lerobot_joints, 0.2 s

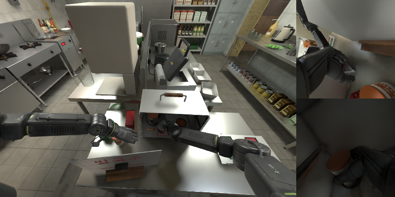R joints 48 31 -91 83 140 29 1, 573 -10 68, 32 85 -43, 94 -35 0, 61, tips 13 4 105, 18 78 106, 3 77 105, -10 75 102, -23 76 91. L joints 83 59 -115 125 79 -28 -52, 386 119 124, 37 -7 -93, 29 95 5, 50, tips 12 -8 105, 18 -70 106, 3 -70 106, -11 -70 102, -23 -72 92. Torso joints 758. Base. Camera 135 5 672, 72 4 -70, 5 -100 0
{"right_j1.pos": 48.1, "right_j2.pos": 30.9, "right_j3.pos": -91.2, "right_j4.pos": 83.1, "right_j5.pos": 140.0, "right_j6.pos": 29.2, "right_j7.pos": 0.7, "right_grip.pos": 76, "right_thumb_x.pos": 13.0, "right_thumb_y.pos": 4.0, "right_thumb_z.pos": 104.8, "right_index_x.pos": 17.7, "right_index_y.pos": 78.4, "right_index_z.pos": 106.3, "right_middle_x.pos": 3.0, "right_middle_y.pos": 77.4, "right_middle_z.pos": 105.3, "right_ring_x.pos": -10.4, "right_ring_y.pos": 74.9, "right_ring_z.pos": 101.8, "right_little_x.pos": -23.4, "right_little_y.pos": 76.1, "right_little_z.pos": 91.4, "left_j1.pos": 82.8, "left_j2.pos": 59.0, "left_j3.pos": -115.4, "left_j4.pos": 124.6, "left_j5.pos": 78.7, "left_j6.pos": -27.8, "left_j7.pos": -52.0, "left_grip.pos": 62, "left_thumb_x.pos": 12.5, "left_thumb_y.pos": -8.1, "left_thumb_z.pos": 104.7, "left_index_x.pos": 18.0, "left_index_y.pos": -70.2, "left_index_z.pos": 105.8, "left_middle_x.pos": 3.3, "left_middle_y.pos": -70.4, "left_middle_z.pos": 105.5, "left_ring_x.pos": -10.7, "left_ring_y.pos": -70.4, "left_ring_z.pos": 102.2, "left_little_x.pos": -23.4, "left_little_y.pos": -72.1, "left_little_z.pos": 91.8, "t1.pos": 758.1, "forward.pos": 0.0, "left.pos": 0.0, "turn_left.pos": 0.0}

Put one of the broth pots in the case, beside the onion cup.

{"right_j1.pos": 48.1, "right_j2.pos": 30.8, "right_j3.pos": -91.2, "right_j4.pos": 83.0, "right_j5.pos": 140.1, "right_j6.pos": 29.2, "right_j7.pos": 0.7, "right_grip.pos": 60, "right_thumb_x.pos": 12.3, "right_thumb_y.pos": 3.9, "right_thumb_z.pos": 104.8, "right_index_x.pos": 17.7, "right_index_y.pos": 79.3, "right_index_z.pos": 106.2, "right_middle_x.pos": 3.2, "right_middle_y.pos": 78.3, "right_middle_z.pos": 105.3, "right_ring_x.pos": -10.2, "right_ring_y.pos": 75.8, "right_ring_z.pos": 101.8, "right_little_x.pos": -23.3, "right_little_y.pos": 76.1, "right_little_z.pos": 91.6, "left_j1.pos": 82.8, "left_j2.pos": 59.0, "left_j3.pos": -115.4, "left_j4.pos": 124.6, "left_j5.pos": 78.8, "left_j6.pos": -27.8, "left_j7.pos": -52.1, "left_grip.pos": 62, "left_thumb_x.pos": 12.3, "left_thumb_y.pos": -8.2, "left_thumb_z.pos": 104.7, "left_index_x.pos": 18.1, "left_index_y.pos": -70.0, "left_index_z.pos": 105.8, "left_middle_x.pos": 3.3, "left_middle_y.pos": -70.2, "left_middle_z.pos": 105.7, "left_ring_x.pos": -10.6, "left_ring_y.pos": -71.0, "left_ring_z.pos": 102.1, "left_little_x.pos": -23.3, "left_little_y.pos": -72.1, "left_little_z.pos": 91.8, "t1.pos": 758.0, "forward.pos": -0.1, "left.pos": 0.0, "turn_left.pos": 0.0}
